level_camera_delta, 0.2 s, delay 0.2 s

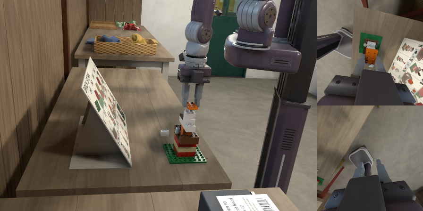R 248 202 1656, 0 100 0, 54 0 84, 37. L 128 324 916, 0 100 0, -99 0 -17, 31. Base. Camera 525, 2 35 94, 100 -7 0

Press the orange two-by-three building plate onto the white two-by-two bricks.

R500500500500500500500 L500502500500500500469 B500500500
